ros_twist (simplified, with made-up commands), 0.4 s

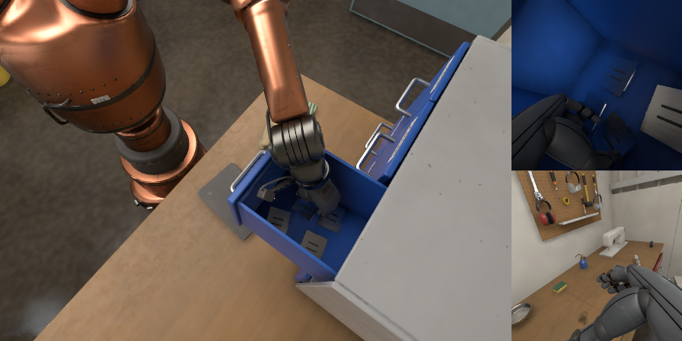R 540 -84 478, 41 72 -55, 86 -51 -2, 81, tips 13 -10 103, 18 89 104, 3 90 105, -11 90 102. L 554 540 235, -19 -10 -98, -68 -70 20, 30, tips 13 -10 104, 13 -69 105, 5 -37 61, -8 -34 54. Camera 699 405 793, -40 5 -92, 14 99 -1

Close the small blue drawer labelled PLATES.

right_twist: {linear: {x: 0.000, y: 0.000, z: 0.000}, angular: {x: 0.00, y: 0.00, z: 0.00}}
right_gripper: {position: 0.081}
right_thumb: {thumb_x: 0.000, thumb_y: 0.000, thumb_z: 0.000}
right_index: {index_x: 0.000, index_y: 0.000, index_z: 0.000}
right_middle: {middle_x: 0.000, middle_y: 0.000, middle_z: 0.000}
right_ring: {ring_x: 0.000, ring_y: 0.000, ring_z: 0.000}
left_twist: {linear: {x: 0.000, y: -0.002, z: 0.046}, angular: {x: 0.00, y: 0.00, z: 0.00}}
left_gripper: {position: 0.030}
left_thumb: {thumb_x: 0.000, thumb_y: 0.000, thumb_z: 0.000}
left_index: {index_x: -0.001, index_y: 0.002, index_z: 0.000}
left_middle: {middle_x: 0.000, middle_y: 0.000, middle_z: 0.000}
left_ring: {ring_x: 0.000, ring_y: 0.000, ring_z: 0.003}
